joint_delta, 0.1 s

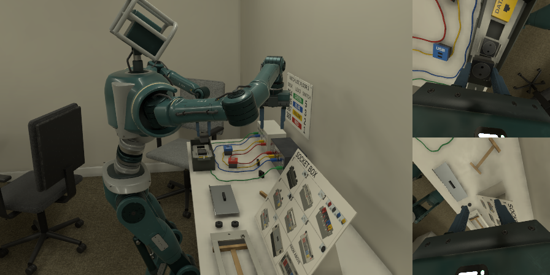R joints 108 60 -90 104 -77 103 -14, 431 -292 336, 0 0 -100, 87 -50 0, 58. L joints 102 64 -119 120 -95 71 -46, 376 278 133, 0 0 -100, -98 19 0, 44. Torso joints 422. Base. Camera -199 -1340 728, 32 88 -34, 94 -35 -3

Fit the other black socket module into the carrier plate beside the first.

L496532492505487499426490 B500500500
